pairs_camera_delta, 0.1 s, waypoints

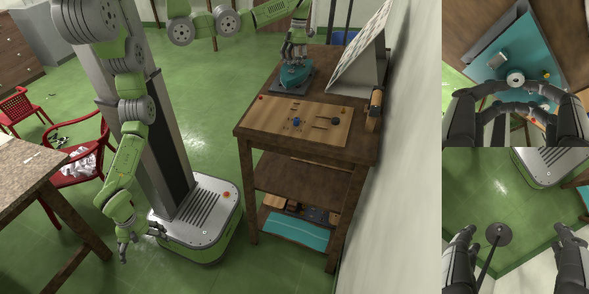R -251 322 884, 14 73 67, 89 -39 24, 126, tips 18 -74 147, 18 74 147, -18 74 147, -18 -74 147. L 300 -353 1156, -5 83 55, 40 52 -75, 14, tips 20 16 130, 18 -14 130, -18 -5 127, -18 5 127. Base. Camera 1483, -14 -73 -67

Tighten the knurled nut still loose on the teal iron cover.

R: position x=+1 y=-1 z=+0 rotation rx=+0.0 ry=-0.1 rz=+0.1 thumb thumb_x=+0 thumb_y=+0 thumb_z=+0 index index_x=+0 index_y=+0 index_z=+0 middle middle_x=+0 middle_y=+0 middle_z=+0 ring ring_x=+0 ring_y=+0 ring_z=+0 | L: position x=+6 y=-5 z=+0 rotation rx=+0.2 ry=-0.2 rz=-0.8 grip=-13 thumb thumb_x=-1 thumb_y=+0 thumb_z=+0 index index_x=+0 index_y=+0 index_z=+1 middle middle_x=+0 middle_y=+1 middle_z=+0 ring ring_x=+0 ring_y=-1 ring_z=+0 | base forward=+1 left=+0 turn_left=+0.0
